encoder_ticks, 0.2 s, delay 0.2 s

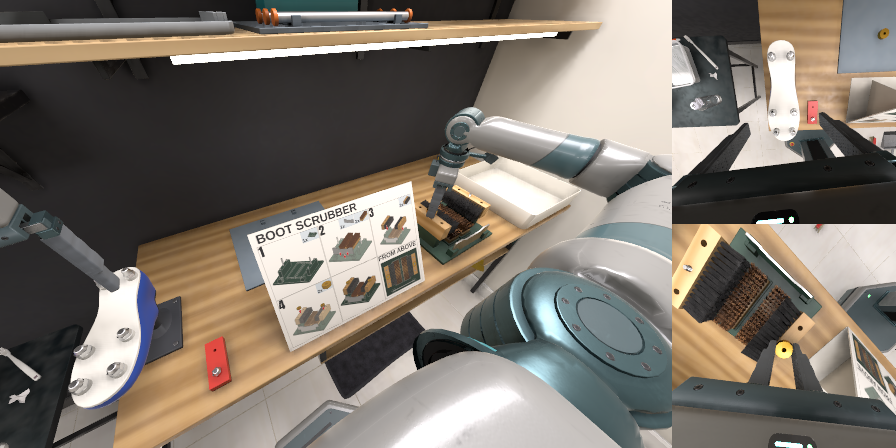R joints 96 95 -92 112 91 -93 168, 396 -604 131, 0 0 -100, -49 87 0, 29. L joints 109 45 -84 122 -68 99 -101, 469 200 290, 0 0 -100, 0 -100 0, 128. Torso joints 660. Base. Camera 122 -48 589, 60 -41 -69, -57 -83 0
3136,3134,996,3324,3080,991,3955,29,3290,2563,1092,3438,1275,3174,904,128,660,0,0,2048

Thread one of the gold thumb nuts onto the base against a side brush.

3132,3134,999,3323,3081,991,3868,42,3290,2563,1092,3439,1275,3174,904,128,660,0,0,2048
